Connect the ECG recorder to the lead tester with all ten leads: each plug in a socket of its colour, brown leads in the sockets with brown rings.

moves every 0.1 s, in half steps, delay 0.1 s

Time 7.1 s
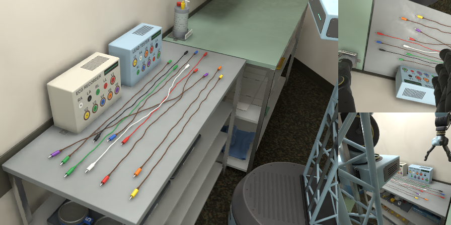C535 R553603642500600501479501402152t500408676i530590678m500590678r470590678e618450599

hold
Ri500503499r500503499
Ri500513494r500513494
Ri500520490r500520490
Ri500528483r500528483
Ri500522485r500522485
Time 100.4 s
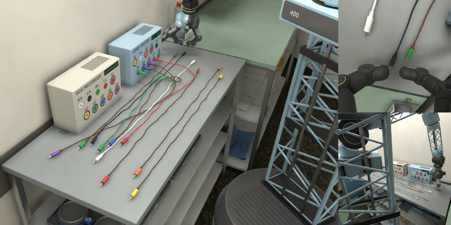C535 R528679657496599513401494515016t500479657i530625657m500518660r470622659e561508606

R463506493502516500500
R481504494
R494502497
hold
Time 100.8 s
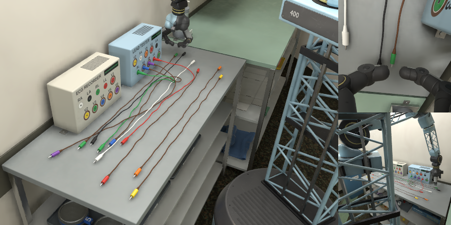C535 R519680655498599513404495528016t500479657i530625657m500518660r470622659e552511600

hold
R500518498500500500500
R498538498500502500500
R498554500
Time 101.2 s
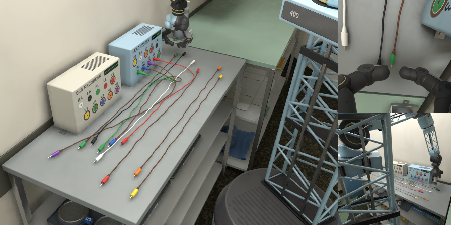C535 R519682655498599513404495528016t500479657i530625657m500518660r470622659e552515601

R498554502500502500500
R500548498
R500538498
R500526500
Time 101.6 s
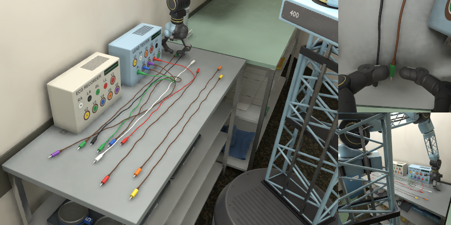C535 R519692655499599513404495529016t500479657i530625657m500518660r470622659e550522602

R502516500
R500508500t500500501
hold
R500506500t500499502
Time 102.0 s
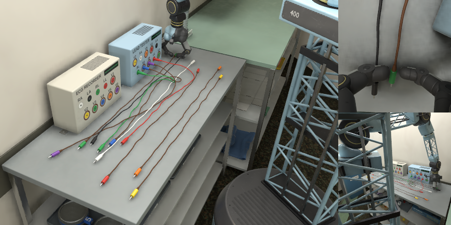C535 R519695655499599513404495529015t500480656i530625657m500518660r470622659e549525602

Rm500501501
Rt500500502m500499501r500502498
Rt500504502m500496501
hold
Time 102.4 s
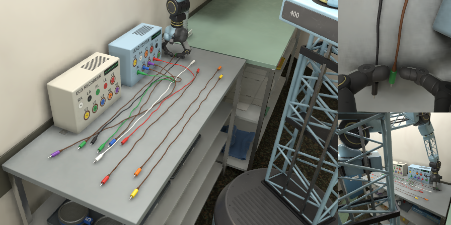C535 R519695655499599513404495529015t500480657i530625657m500518660r470622660e549525602

Rt500504501m500495500r500503497
Rt500503501m500495500
Rt500502499i500499501m500494497r500503497
Rt500511494i500495505m500481488r500500499
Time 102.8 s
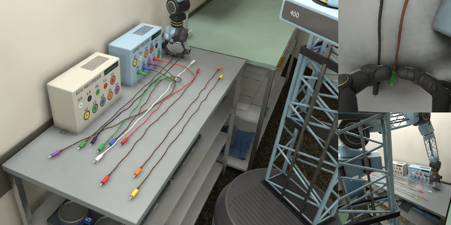C535 R519695655499599513404495529007t500483657i530625657m500513660r470621660e549525602

Rt500519488i500493506m500469477r500497503
Rt500521487i500493506m500467474r500494505
Rt500521487i500492506r500494505
Ri500492506r500493505
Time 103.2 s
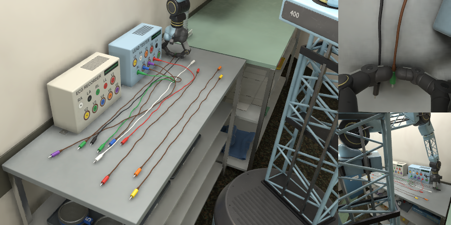C535 R519695656499599513404495529003t500485656i530618662m500511658r470615666e550525603

Rt500521487m500467475r500494504
Ri500492506r500496503
Rr500495503
hold
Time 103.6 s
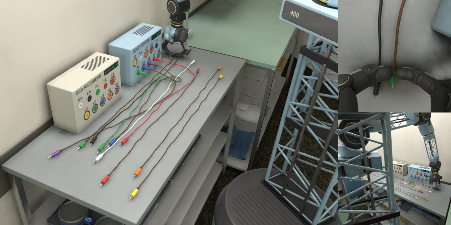C535 R519695656498599513404494529003t500485656i530616664m500511659r470609670e550525603

R502502498t500522486i500492506r500498501
R502498498r500496502
R502490500
R502482500m500466473r500495503
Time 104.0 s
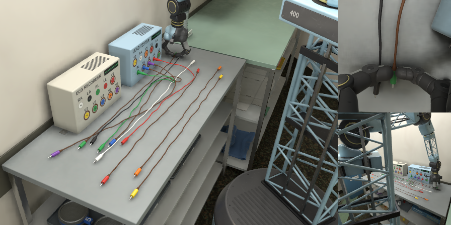C535 R519695655498599513405494529003t500486657i530614666m500511659r470605671e550524603

R502478500m500465473r500495502
R500480500
R500486500
Rt500522485r500495502
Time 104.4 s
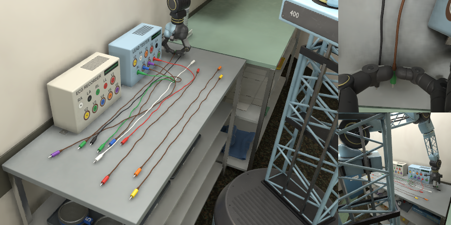C535 R519691655498599513404494529002t500485657i530608670m500511660r470599674e550521602

hold
hold
hold
hold
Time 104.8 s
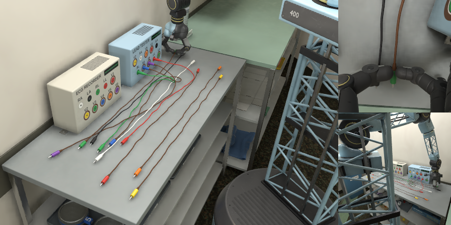C535 R519690655499599513404495529002t500486657i530608670m500511660r470595676e550520602

hold
hold
hold
hold
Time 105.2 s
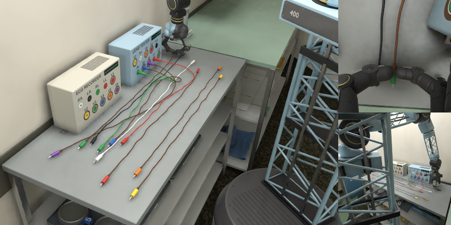C535 R519690655499599513404495529002t500486657i530608670m500511660r470595676e550520602

hold
Ri500508493r500514493
Ri500510493r500522487
Ri500512490r500521486
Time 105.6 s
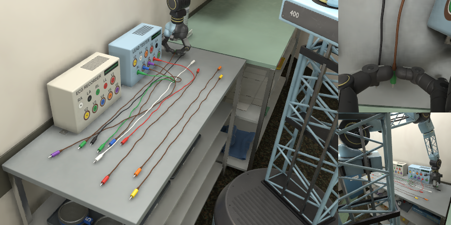C535 R519690655499599513404495529002t500486657i530611668m500511660r470602673e550520602

Ri500513489r500519485
Rr500513490
Rr500507494
Rr500503498
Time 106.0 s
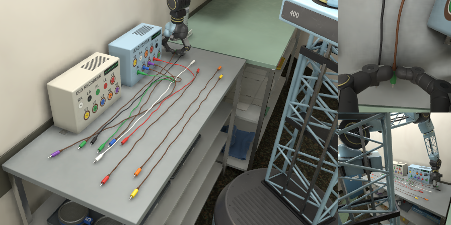C535 R519690655499599513404495529002t500486657i530625656m500511660r470625656e550520602

hold
hold
R510482503500496500500
R523462505500490500500
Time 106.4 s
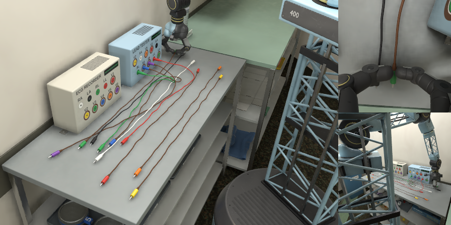C535 R519690655499599513404495529002t500486657i530626655m500511660r470626655e550520602

R544446513500478502500
R562442514500466502500
R574442513498454502500
R575444507498446502500
